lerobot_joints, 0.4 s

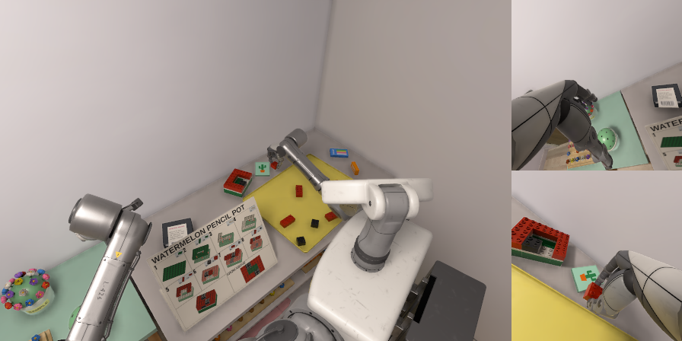R joints 22 32 11 90 25 -80 5, 659 -540 891, 0 0 -100, 99 -17 0, 14, tips 15 29 134, 16 71 135, 7 48 68, -11 47 60. L joints 62 70 -29 124 71 -98 59, 607 296 1238, 0 0 -100, -100 0 0, 104, tips 9 10 133, 25 -112 135, 6 -113 135, -11 -113 131. Torso joints 762. Base. Camera 17 417 1913, 46 -57 -68, -79 -62 -1
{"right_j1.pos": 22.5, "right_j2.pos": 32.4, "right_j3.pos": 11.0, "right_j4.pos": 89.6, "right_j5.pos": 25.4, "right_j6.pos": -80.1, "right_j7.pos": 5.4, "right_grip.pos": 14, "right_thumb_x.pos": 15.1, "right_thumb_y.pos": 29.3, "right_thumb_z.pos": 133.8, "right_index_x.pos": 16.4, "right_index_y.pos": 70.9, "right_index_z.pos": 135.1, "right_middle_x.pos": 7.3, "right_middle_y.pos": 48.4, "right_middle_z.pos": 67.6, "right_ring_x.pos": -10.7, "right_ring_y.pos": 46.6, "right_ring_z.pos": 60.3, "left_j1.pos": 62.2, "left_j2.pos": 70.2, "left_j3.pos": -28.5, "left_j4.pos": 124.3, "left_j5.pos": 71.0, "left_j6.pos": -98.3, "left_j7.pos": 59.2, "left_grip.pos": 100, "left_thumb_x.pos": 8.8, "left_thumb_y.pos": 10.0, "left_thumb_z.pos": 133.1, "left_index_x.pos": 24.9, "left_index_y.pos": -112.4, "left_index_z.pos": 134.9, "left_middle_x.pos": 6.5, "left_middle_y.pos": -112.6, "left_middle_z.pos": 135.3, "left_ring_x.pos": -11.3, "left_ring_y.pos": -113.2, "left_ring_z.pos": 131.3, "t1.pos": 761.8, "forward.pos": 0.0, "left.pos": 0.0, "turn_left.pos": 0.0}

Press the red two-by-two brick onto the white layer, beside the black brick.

{"right_j1.pos": 28.6, "right_j2.pos": 30.6, "right_j3.pos": 4.5, "right_j4.pos": 86.9, "right_j5.pos": 31.7, "right_j6.pos": -79.5, "right_j7.pos": -2.6, "right_grip.pos": 0, "right_thumb_x.pos": 17.0, "right_thumb_y.pos": 52.5, "right_thumb_z.pos": 126.8, "right_index_x.pos": 20.1, "right_index_y.pos": 47.9, "right_index_z.pos": 127.1, "right_middle_x.pos": 7.3, "right_middle_y.pos": 48.5, "right_middle_z.pos": 67.3, "right_ring_x.pos": -10.7, "right_ring_y.pos": 47.0, "right_ring_z.pos": 60.3, "left_j1.pos": 62.2, "left_j2.pos": 70.2, "left_j3.pos": -28.5, "left_j4.pos": 124.3, "left_j5.pos": 71.1, "left_j6.pos": -98.3, "left_j7.pos": 59.2, "left_grip.pos": 100, "left_thumb_x.pos": 8.8, "left_thumb_y.pos": 10.0, "left_thumb_z.pos": 133.1, "left_index_x.pos": 24.9, "left_index_y.pos": -112.4, "left_index_z.pos": 134.9, "left_middle_x.pos": 6.5, "left_middle_y.pos": -112.6, "left_middle_z.pos": 135.3, "left_ring_x.pos": -11.3, "left_ring_y.pos": -113.2, "left_ring_z.pos": 131.3, "t1.pos": 761.8, "forward.pos": 0.1, "left.pos": 0.0, "turn_left.pos": 0.0}
